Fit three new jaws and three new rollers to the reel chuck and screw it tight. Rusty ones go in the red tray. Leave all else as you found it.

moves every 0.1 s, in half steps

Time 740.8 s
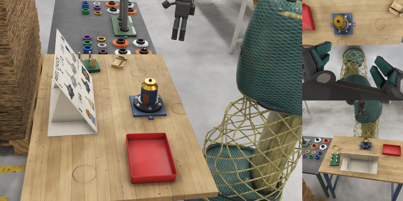C536 R544649572500600501514499599112e599537664

hold
B500500504
B500500513
B500500525
R500500496 B500500538
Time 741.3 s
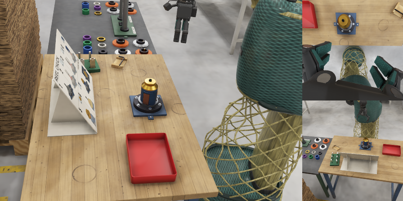C536 R545648565500600501509499600112e596537661

B500500549
B500500558
R502500498 B500500566
B500500572
B500500575
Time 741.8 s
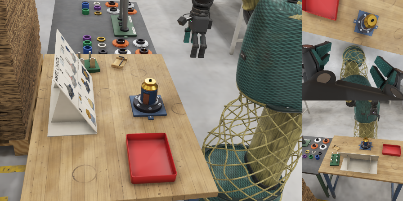C536 R557649535500600501485499599112e584537641

B500500576
B500500575
B500500571
B500500565
B500500558
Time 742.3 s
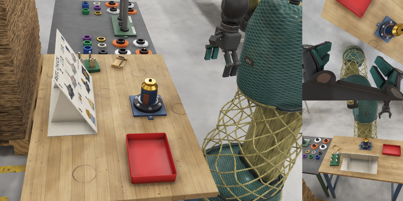C536 R578649506500600501459499591112e576537615

B500500548
B500500537
R498500502 B500500525
B500500512
R498500502
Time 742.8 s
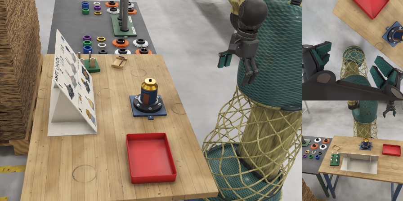C536 R588649496499600501450499586112e575537602

hold
hold
hold
R482500514
R461502531500498500493
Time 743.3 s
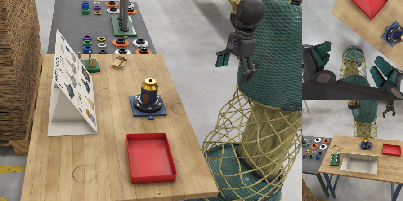C536 R586649498499600501450499587112e574537604

R437502548e464506551
R418504560500498500486e455510564
R409504567500496500500e452512574
R409506569500494500491e455514576
R407508569e456518574
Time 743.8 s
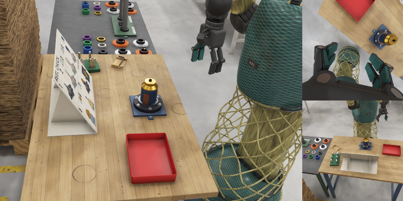C536 R562650516500600500447500585088e562540622

R406514572500496502491e458522571
R405520570502494502500e460524569
R407526569502494502492e459528563
R411536567500494502500e461532559
R413544565500496500493e462534555
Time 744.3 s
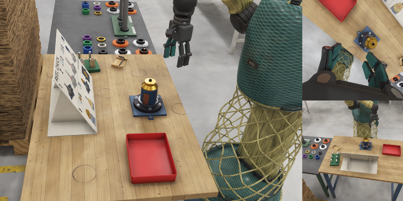C536 R537658535500600500442501582068e550548641

R419556562500496500500e461536545
R424566557502496502496e462538535
R431572550502496502500e465538526
R442568541e468534518
R465556526500498502500e477522507
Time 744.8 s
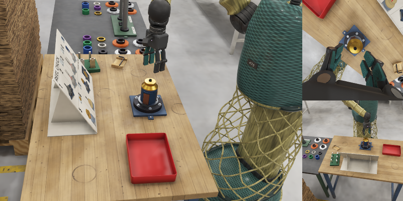C536 R519675549501600500440501580060e539558651

R485542510e485512494
R498522500
hold
hold
hold
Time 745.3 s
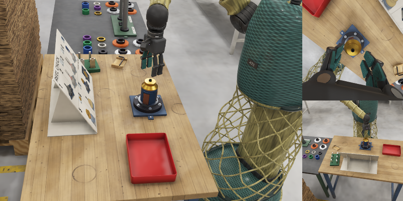C536 R518680549500600500439500580060e537560650

hold
hold
hold
R500516500500500500482
R500534500500500500460
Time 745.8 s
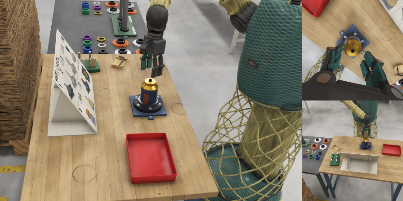C536 R518682549500600500439500580056e537560649

R500544500500500500460
R500542500500500500471e486516486
R500534502e487516489
R500526502e491510491
Re495504495
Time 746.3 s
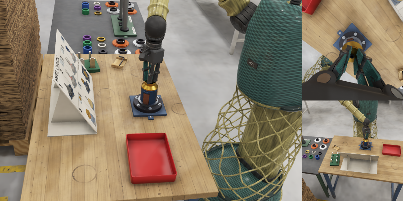C536 R517691549500600500439500580018e534564646

R502502498
R502502498500500500482
hold
hold
R498500498
